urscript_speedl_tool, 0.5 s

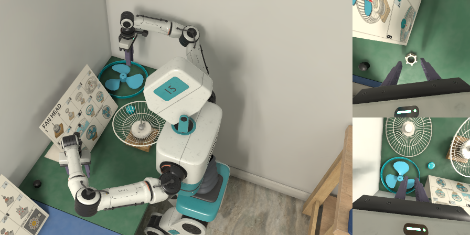R -171 1389 1442, 0 100 0, -28 0 -96, 24. L -365 1569 875, 0 100 0, 99 0 14, 65. Base. Camera 1622, 4 79 61, 100 -5 0

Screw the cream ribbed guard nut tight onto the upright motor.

speedl(in_tool([0.000, 0.000, 0.000, 0.00, 0.00, 0.00]), a=5) # right
rq_move(208) # right
speedl(in_tool([0.002, -0.001, 0.027, 0.00, 0.00, 0.00]), a=5) # left
rq_move(125) # left
set_base([0.000, 0.000, 0.000])
